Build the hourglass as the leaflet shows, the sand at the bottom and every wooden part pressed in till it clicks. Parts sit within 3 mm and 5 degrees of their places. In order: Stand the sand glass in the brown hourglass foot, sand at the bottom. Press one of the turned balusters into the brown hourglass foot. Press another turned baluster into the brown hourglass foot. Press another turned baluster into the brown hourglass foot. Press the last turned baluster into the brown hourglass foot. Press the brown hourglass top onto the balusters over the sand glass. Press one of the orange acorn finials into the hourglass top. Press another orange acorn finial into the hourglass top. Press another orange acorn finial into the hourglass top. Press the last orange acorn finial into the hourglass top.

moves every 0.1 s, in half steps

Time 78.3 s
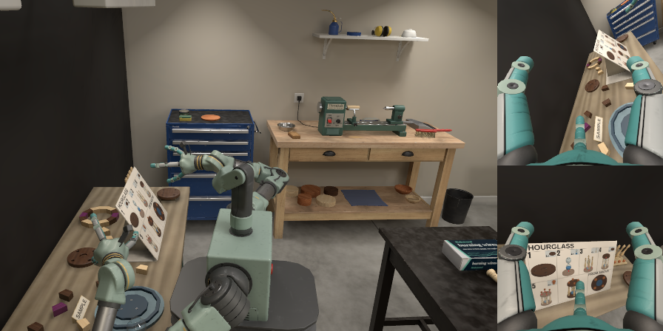C522 R419667640405519526530529591142t500418647i571541647m429541647e537682644 L399680519461507592592508538142t500582647i571459647m429459647e420727417

R503496498 L503498498
R503494498 L503494498
R503486498e497488502 L501486497e500490500
R502474499e497476502 L501474497e500478500
R501460497e497462502 L501460497e502464499
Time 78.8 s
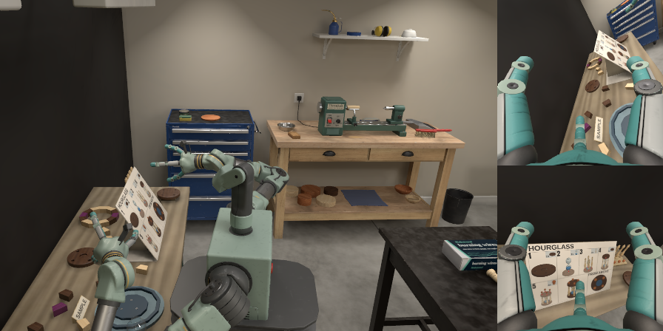C522 R419665641405519526531530590142t500418647i571541647m429541647e537681644 L399678519461507592592508538142t500582647i571459647m429459647e420725417

R502448496e497452502 L503450498e500454500
R502438496e495446503 L503438498e497444502
R503434498e495444503 L503436498e497440502
R502436499e495444503 L502438496e497442502
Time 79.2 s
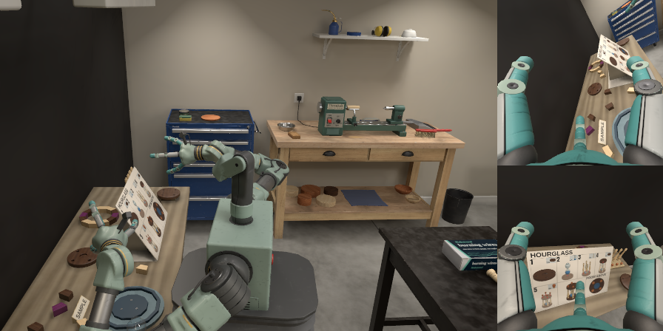C522 R419655640405519526531530591142t500418647i571541647m429541647e537671644 L399668519461507592592508538142t500582647i571459647m429459647e419715417

R502442499e497446502 L501444497e498446501
R502446496e497448502 L501446497e500450500
R502446496e498448501 L503446498e500450500
R502448496e498448501 L503448498e502452499
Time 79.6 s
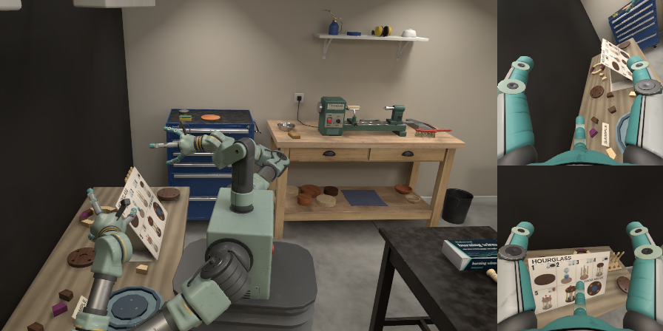C522 R419646641405519526531530591142t500418647i571541647m429541647e537662644 L398660519461507592592508538142t500582647i571459647m429459647e419705417

R502448496e498448501 L503448498e502452499
R503444498e497448502 L502446496e500448500
R503446498e498448501 L502448496e500450500
R503448498e497450502 L502448496e500452500
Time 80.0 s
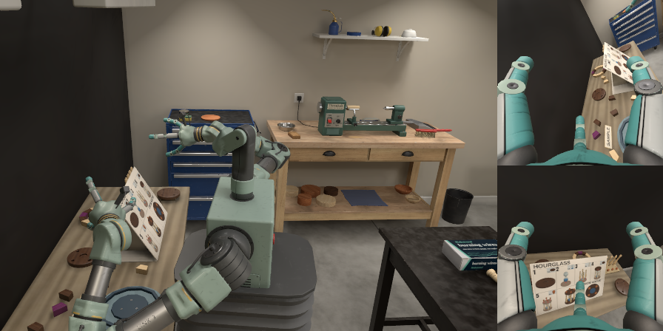C522 R419637641405519526531530591142t500418647i571541647m429541647e537652644 L399650519461507592592508538142t500582647i571459647m429459647e419696417

R502450496e498452501 L502450499e501454502
R502448496e497450502 L502448499e501452502
R502446496e497448502 L503448498e503452501
R503446498e498446501 L502448496e502450499
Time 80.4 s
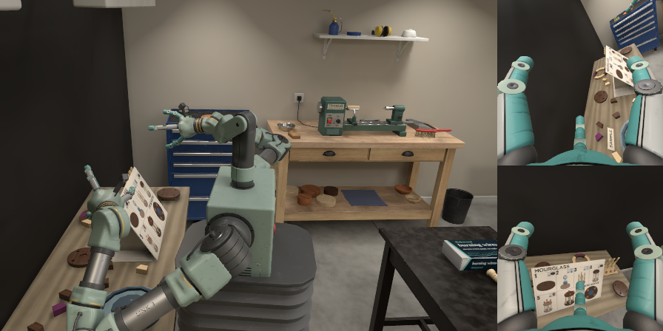C522 R419627640405519526531530591142t500418647i571541647m429541647e537644644 L399640519461507592592508538142t500582647i571459647m429459647e419687417

R503448498e498448501 L502450496e502452499
R503456498e500452500 L502456496e504458500
R502464496e500460500 L503466498e509468499
R502478496e500474500 L503480498
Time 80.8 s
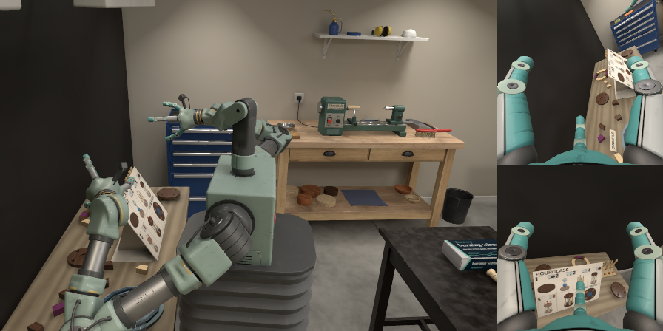C522 R419619640405519526531530591142t500418647i571541647m429541647e537635644 L399632519461507592592508538142t500582647i571459647m429459647e420679417

hold
hold
hold
hold
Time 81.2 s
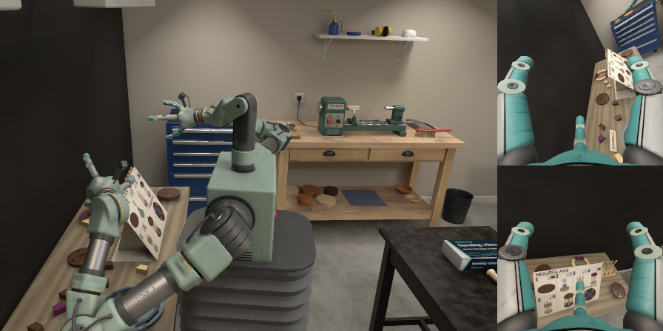C522 R419618640405519526531530591142t500418647i571541647m429541647e537634644 L399632519461507592592508538142t500582647i571459647m429459647e421678417

hold
hold
B500499500
B501495500
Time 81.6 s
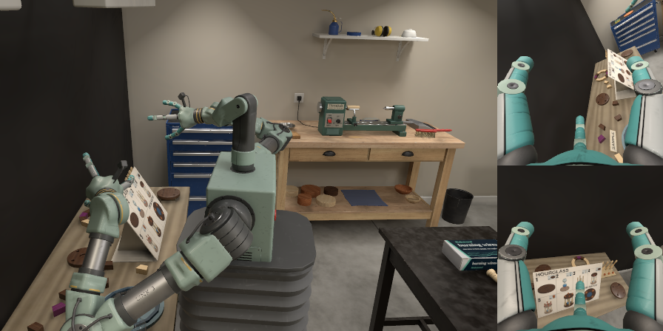C522 R419618640405519526531529591142t500418647i571541647m429541647e537634644 L399632519461507592592508538142t500582647i571459647m429459647e420678417

B501489500
R502498503 B502484500
B502479500
B503473499
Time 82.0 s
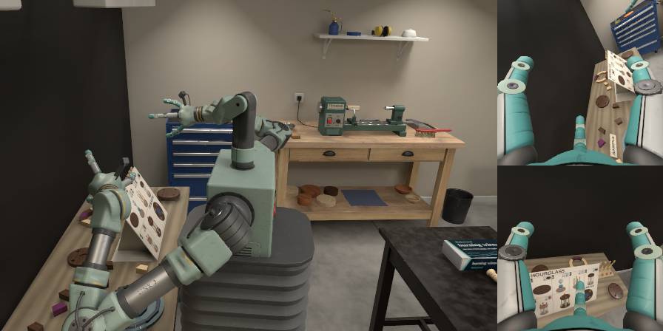C522 R419618647405519526531529591142t500418647i571541647m429541647e537634650 L398632526461507592592508538142t500582647i571459647m429459647e420678423

B504468499
B505464500
B505460500
B505455499
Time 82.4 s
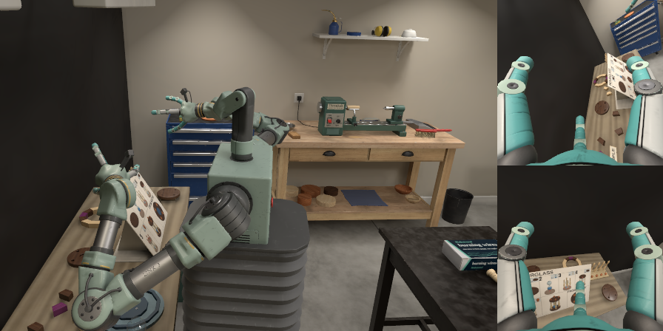C522 R418618664405519526531529590142t500418647i571541647m429541647e536634665 L397632543461507592592508538142t500582647i571459647m429459647e419678439

B505452499
B506448500
B506445500
B507442499
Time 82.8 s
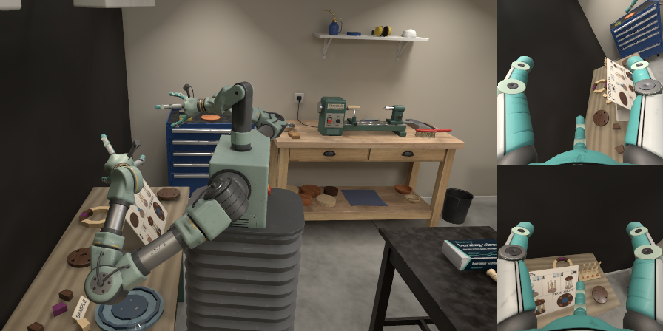C522 R417618687405519526531529590142t500418647i571541647m429541647e536634687 L397632566462507592592508538142t500582647i571459647m429459647e418678461

B507440499
B507438499
B507436499
B508435499
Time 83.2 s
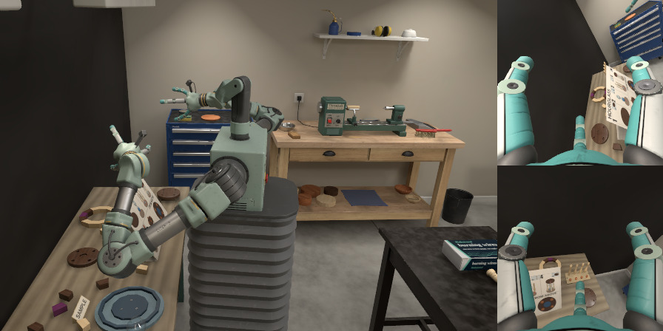C522 R417618714405519527531530590142t500418647i571541647m429541647e535634713 L395632593462507592592508538142t500582647i571459647m429459647e417678487

B508434500
B508434500
B508434499
B508435499
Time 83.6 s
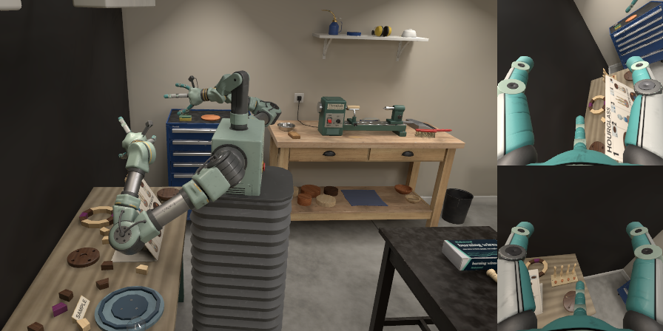C522 R416618743405519527531530590142t500418647i571541647m429541647e534634742 L394632622462507592592508537142t500582647i571459647m429459647e415678516

B507437499
B507438499
B507440499
B507442500
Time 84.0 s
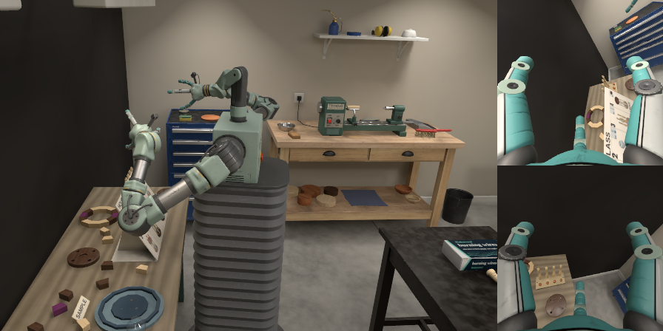C522 R415618769405519527531530590142t500418647i571541647m429541647e533634768 L393632648462507592592508537142t500582647i571459647m429459647e414678542

B506445500
B506448499
B505452499
B505456499
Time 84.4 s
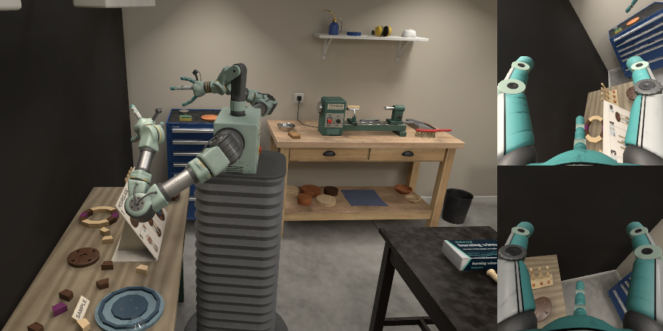C522 R414618792406519527532530590142t500418647i571541647m429541647e533633791 L392632671462507592593508537142t500582647i571459647m429459647e413678565

B505460500
B505464500
B504469500
B503474499
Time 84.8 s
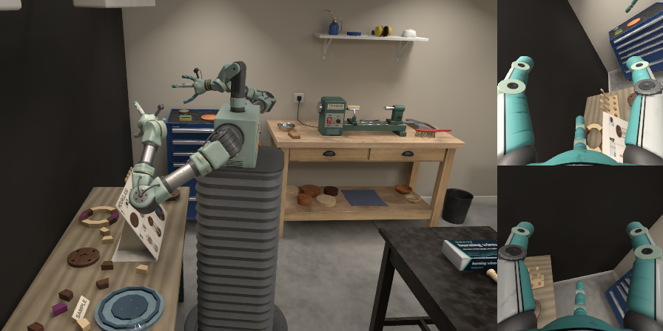C522 R414618806406519527532530590142t500418647i571541647m429541647e532633806 L392632685462507592593508537142t500582647i571459647m429459647e412678581

B502479500
B502484500
B501490500
B500495500
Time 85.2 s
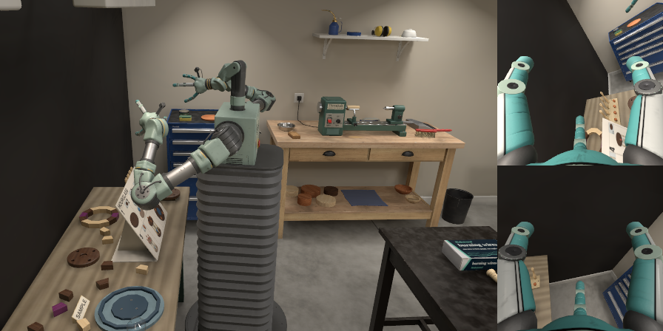C522 R414618813406519527532530590142t500418647i571541647m429541647e532633814 L392632692463507592593508537142t500582647i571459647m429459647e412678588

hold
hold
hold
hold
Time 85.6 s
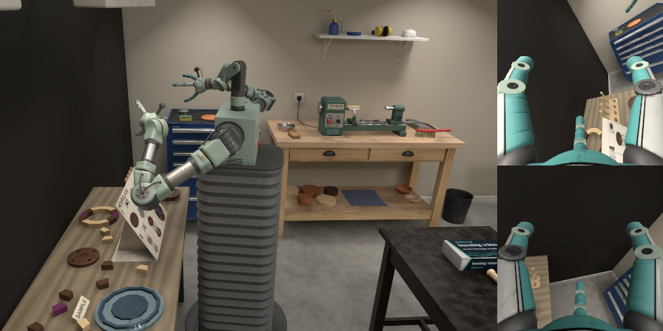C522 R414618811406519527532529590142t500418647i571541647m429541647e532633814 L392632691462507592593508537142t500582647i571459647m429459647e412678588

hold
R503498501 E503499
E518497
E544492
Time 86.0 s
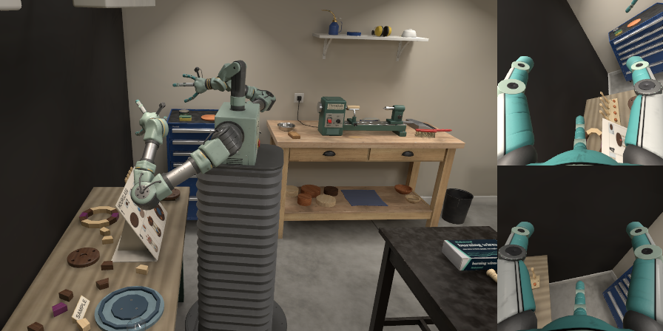C522 R414618812406519527532530590142t500418647i571541647m429541647e532634814 L392632692462507592593508537142t500582647i571459647m429459647e412678589

E576486
E607481
E632476
E650473
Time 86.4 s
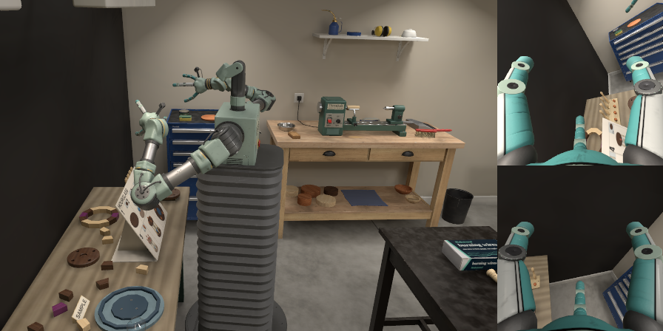C522 R414618812406519527532530590142t500418647i571541647m429541647e532634814 L392632691462507592593508537142t500582647i571459647m429459647e412678589

E660471
E659471
E649473
E630476
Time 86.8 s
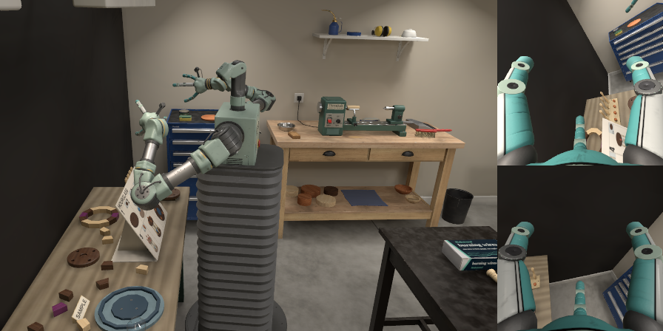C522 R414618812406519527532530590142t500418647i571541647m429541647e532634814 L392632691462507592593508537142t500582647i571459647m429459647e412678589

E604481
E571487
hold
hold
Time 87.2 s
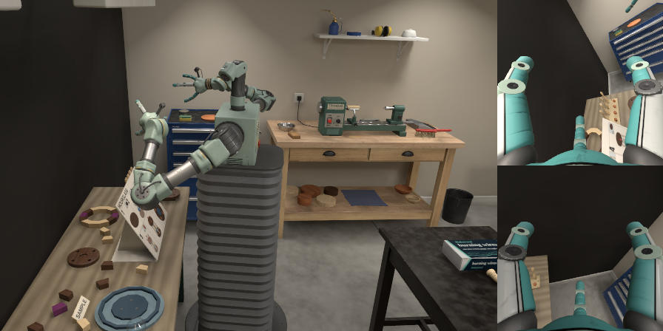C522 R414618812406519527532530590142t500418647i571541647m429541647e532634814 L392632691462507592593508537142t500582647i571459647m429459647e412678589

hold
hold
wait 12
L489496483496498501500t500496501i498501501m502501501
L474494467490494500500t500488504i484509505m516509505
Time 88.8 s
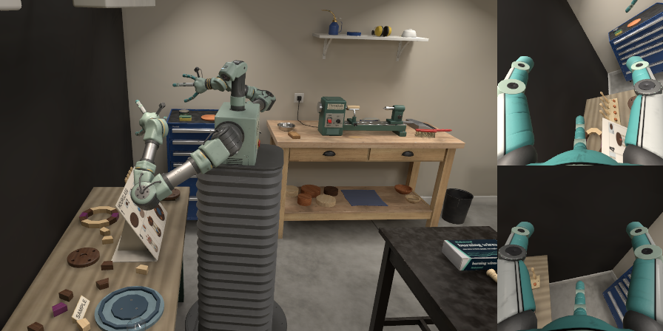C522 R414618812406519527532530590142t500418647i571541647m429541647e532634814 L391632691462508592593508537142t500581647i571459647m429459647e412678588

L451492442483490498500t500497500i497502500m503502500
L434490424478488497500t500490502i486508504m514508504
L422490409472486497500t500474503i466519502m534519502
L420490403470484498500t500500499i499501500m501501500
